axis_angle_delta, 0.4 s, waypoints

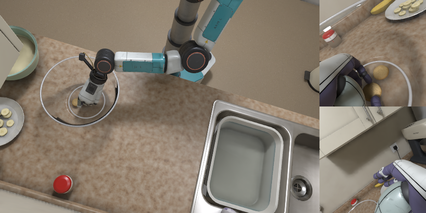R 558 -90 397, 0 95 -32, 100 2 4, 93, tips 15 -10 122, 21 103 119, 4 105 123, -13 105 119, -28 101 98. L 631 205 10, 12 -17 -98, -80 -60 0, 9, tips 17 -26 105, 17 -68 105, 7 -33 78, -8 -29 70, -17 -30 62. Camera 619 607 950, -24 -23 -94, -87 49 11

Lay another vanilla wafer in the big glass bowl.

right position: 0.0 0.0 0.0
left position: 0.0 0.0 -0.4; rotation: -0.74 -0.59 0.31 0.1; gripper: 0.3; thumb: 0.0 -0.4 -0.2; index: 0.1 0.4 -0.2; middle: 0.0 0.0 0.0; ring: 0.0 0.0 -0.2; little: 0.1 0.0 0.1
